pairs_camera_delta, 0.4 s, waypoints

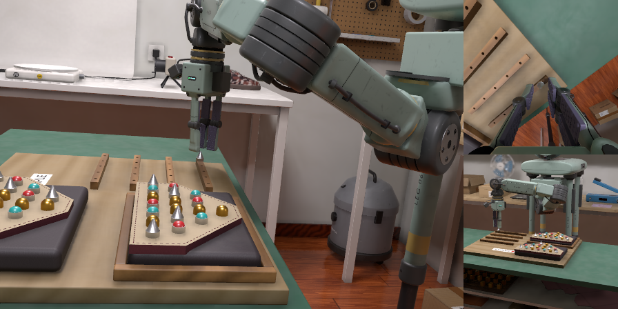R -59 -26 985, -9 97 21, 56 -13 82, 27. Camera 258, 9 -97 -21

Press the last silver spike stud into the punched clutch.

position x=-2 y=+17 z=+4 rotation rx=+0.3 ry=+0.0 rz=+0.0
